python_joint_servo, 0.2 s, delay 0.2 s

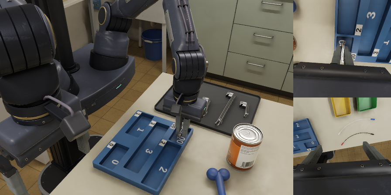R joints 11 23 -11 64 -14 85 -21, 485 -444 1070, 0 0 -100, 0 -100 0, 110. L joints -23 59 10 74 -30 60 -36, 514 -50 860, 0 -1 -100, -99 -12 0, 8. Torso joints 487. Camera 766 -590 1419, -46 66 -59, 82 57 -1
right.servo_j([0.199, 0.409, -0.187, 1.123, -0.253, 1.489, -0.362])
right.gripper.move(0.110)
left.servo_j([-0.407, 1.038, 0.168, 1.300, -0.517, 1.046, -0.632])
left.gripper.move(0.008)
torso.move(0.487)

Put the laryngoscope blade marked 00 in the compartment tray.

left.servo_j([-0.408, 1.052, 0.162, 1.292, -0.518, 1.049, -0.624])
left.gripper.move(0.005)
